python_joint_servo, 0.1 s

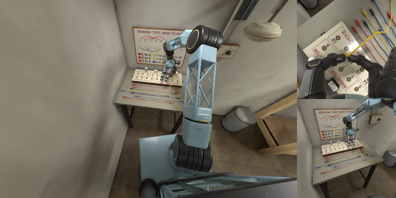R joints 17 51 19 75 -28 77 -116, 778 -140 97, -32 -20 -93, -57 82 2, 3, tips 0 -14 159, 30 125 156, 0 12 161, -30 127 155. Torso joints 445. Base. Camera 13 195 787, 58 -7 -81, -12 -99 0
arm.servo_j([0.303, 0.886, 0.339, 1.310, -0.485, 1.348, -2.029])
arm.gripper.move(0.003)
arm.move_thumb(0.000, -0.014, 0.159)
arm.move_index(0.030, 0.125, 0.156)
arm.move_middle(0.000, 0.012, 0.161)
arm.move_ring(-0.030, 0.127, 0.155)
torso.move(0.445)
base.move(0.000, 0.000, 0.000)

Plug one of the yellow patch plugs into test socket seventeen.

arm.servo_j([0.297, 0.897, 0.324, 1.328, -0.500, 1.350, -2.019])
arm.gripper.move(0.000)
arm.move_thumb(0.000, 0.000, 0.150)
arm.move_index(0.030, 0.125, 0.157)
arm.move_middle(0.000, -0.010, 0.145)
